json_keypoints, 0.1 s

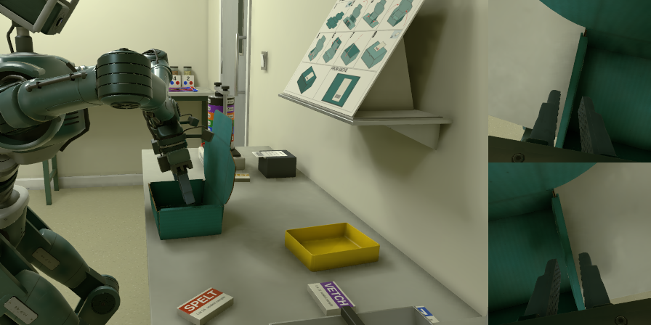R 401 -190 102, 24 -13 -96, 5 -99 15, 22. L 391 29 99, 22 15 -96, 5 -99 -14, 22. Base. Camera 289 -1225 464, 22 94 -26, 97 -23 2
{"right": {"points": [371.6, -173.5, 216.9, 399.6, -168.9, 98.5, 401.7, -210.4, 104.8]}, "left": {"points": [364.2, 11.0, 215.0, 392.0, 8.4, 96.4, 389.7, 49.9, 102.4]}, "base": [0.0, 0.0, 0.000]}

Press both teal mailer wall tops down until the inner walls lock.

{"right": {"points": [374.3, -169.0, 222.4, 396.1, -175.6, 103.8, 397.5, -202.2, 108.7]}, "left": {"points": [367.8, 7.3, 220.1, 388.0, 15.4, 101.3, 386.6, 41.9, 105.9]}, "base": [-0.1, 0.0, 0.000]}
